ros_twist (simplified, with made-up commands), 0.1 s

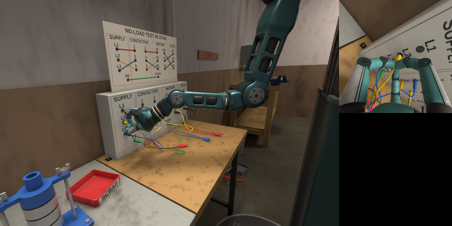R 557 248 160, 94 -1 -35, 17 -87 47, 0, tips 0 -8 136, 5 3 136, -8 5 136. Base. Camera 48 667 381, 55 -79 -27, -82 -57 -4

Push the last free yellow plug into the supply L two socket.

twist: {linear: {x: 0.022, y: -0.001, z: 0.004}, angular: {x: 0.00, y: 0.00, z: 0.00}}
gripper: {position: 0.010}
thumb: {thumb_x: 0.000, thumb_y: 0.035, thumb_z: -0.037}
index: {index_x: -0.050, index_y: -0.025, index_z: -0.060}
middle: {middle_x: 0.045, middle_y: -0.028, middle_z: -0.063}
cmd_vel: {linear: {x: 0.000, y: 0.000}, angular: {z: 0.00}}
